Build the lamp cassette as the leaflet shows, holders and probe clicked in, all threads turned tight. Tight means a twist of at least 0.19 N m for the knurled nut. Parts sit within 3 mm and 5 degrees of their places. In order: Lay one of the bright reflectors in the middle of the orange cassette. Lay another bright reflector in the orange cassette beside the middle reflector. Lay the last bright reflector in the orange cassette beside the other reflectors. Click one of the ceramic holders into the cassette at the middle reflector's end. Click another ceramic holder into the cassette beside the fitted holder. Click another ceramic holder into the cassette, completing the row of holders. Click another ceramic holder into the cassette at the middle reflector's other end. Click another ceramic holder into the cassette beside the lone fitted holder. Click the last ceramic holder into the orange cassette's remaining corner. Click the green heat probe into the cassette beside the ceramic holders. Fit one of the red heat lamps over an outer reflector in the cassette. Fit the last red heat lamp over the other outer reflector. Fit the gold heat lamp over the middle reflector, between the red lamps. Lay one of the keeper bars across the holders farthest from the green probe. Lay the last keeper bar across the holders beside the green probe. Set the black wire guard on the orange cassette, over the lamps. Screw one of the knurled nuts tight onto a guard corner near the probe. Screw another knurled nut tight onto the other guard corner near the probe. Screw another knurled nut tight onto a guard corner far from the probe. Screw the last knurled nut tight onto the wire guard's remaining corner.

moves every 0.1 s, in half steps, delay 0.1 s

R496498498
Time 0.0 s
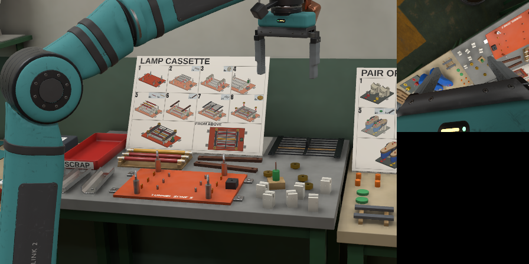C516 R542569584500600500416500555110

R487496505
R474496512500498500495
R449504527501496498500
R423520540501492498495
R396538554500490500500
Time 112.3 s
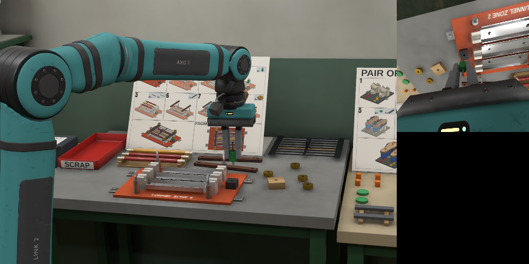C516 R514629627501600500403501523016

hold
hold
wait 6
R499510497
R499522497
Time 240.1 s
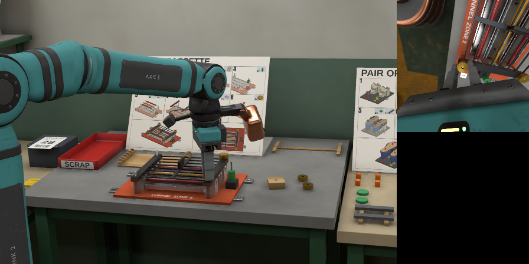C516 R499634611501600501500499600023

R496498498499644502500
R496498498499644502500
R496498498499644502500
R496498498502644501500
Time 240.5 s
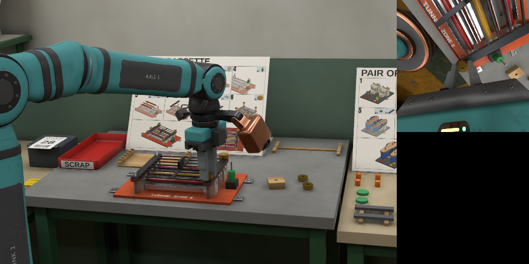C516 R499634610501600500571499571023

R496498498502644501500
R496498498502642501500
R496498498502642501500
R498498499502636501500
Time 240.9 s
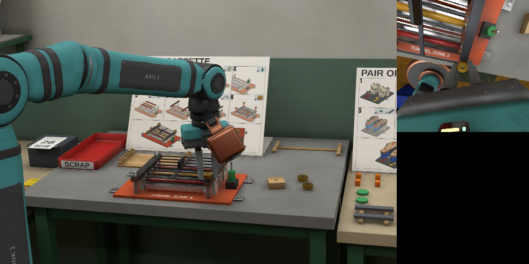C516 R498634610501600500600499499023

R498498499502600501500
hold
hold
R498498499500506500511
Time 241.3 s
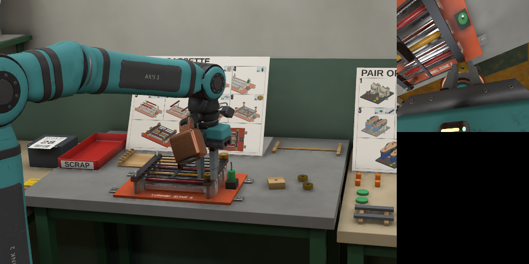C516 R498634610501600500586499450023

hold
hold
hold
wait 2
R498498499500484500500
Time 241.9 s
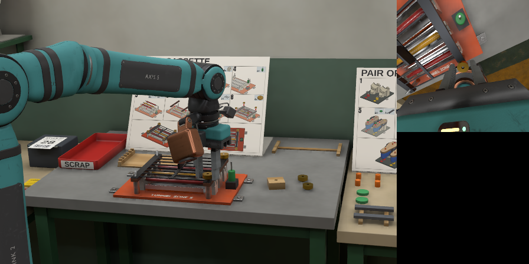C516 R498634610501600500586499448034

R498498499500464500500
R498498499500426500500
R499498497500392500500
R499498497500366500500
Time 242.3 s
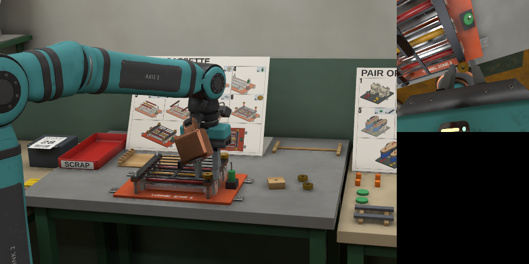C516 R498634610500600500595500469034

R499498497500354500500
R498498499500350500500
R498498499500350500500
R498498499500350500500
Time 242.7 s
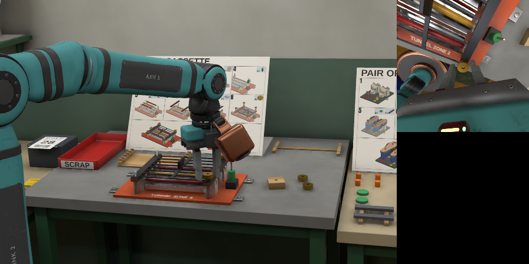C516 R498634610500600500584500555034

R498496499501350498500
R498496499501350498500
R498496499501350498500
R498498499500350500500
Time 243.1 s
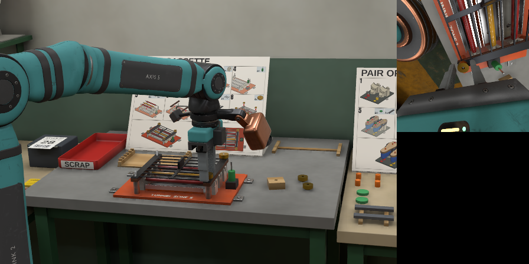C516 R498634610500600500517500599034

R499498497500350500500
R499498497500350500500
R499498497500350500500
R498498499502350501500
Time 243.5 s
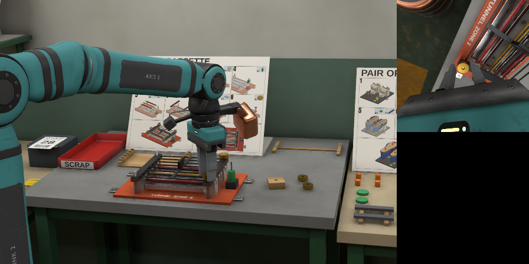C516 R498634610500600499447501585034

R500498500502350501500
R500498500502350501500
R499498497500350500500
R499498497500350500500
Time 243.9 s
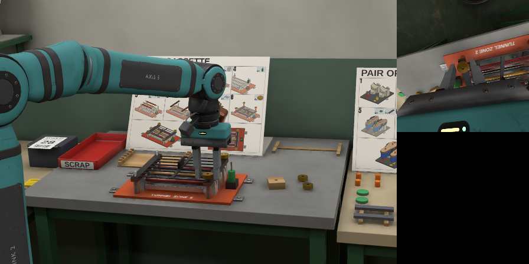C516 R498634610500600500400500509034

R498498499500350500500
R498498499500350500500
R498498499500350500500
R498498499498350499500
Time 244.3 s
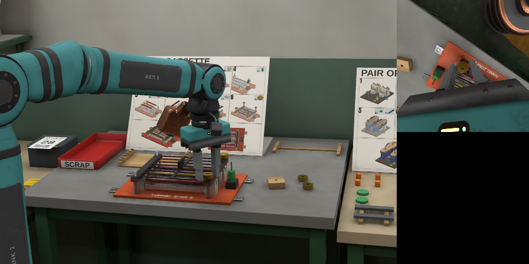C516 R498634610501600500426501433034

R499498497497352501500
R498498499497350501500
R498498499499358502500
R498498499500396500500
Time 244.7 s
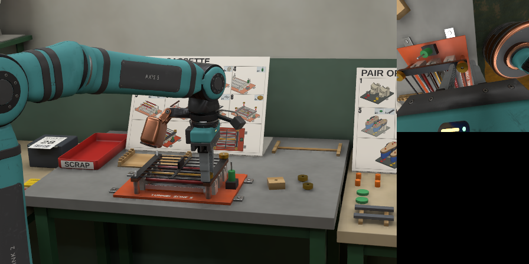C516 R498634610500600500489500401034

R498498499500440500500
hold
hold
hold
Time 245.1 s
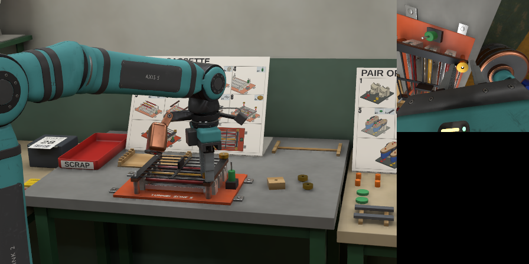C516 R498634610500600500525500403034

hold
R501496498500502500466
hold
hold
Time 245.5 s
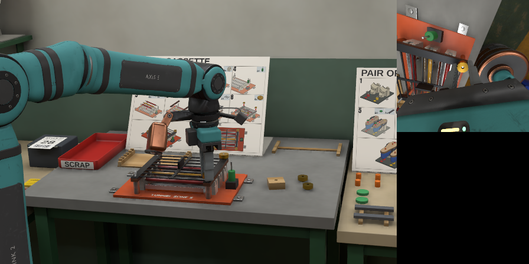C516 R498634610500600500524500403023

hold
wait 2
R499498497500544500500
R499498497500586500500
R499498497500624500500
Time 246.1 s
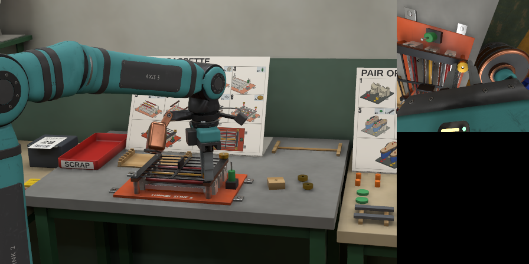C516 R498634610500600500507500400023

R499498497500638500500
R499498497500644500500
R499498497500644500500
R500498496501644498500
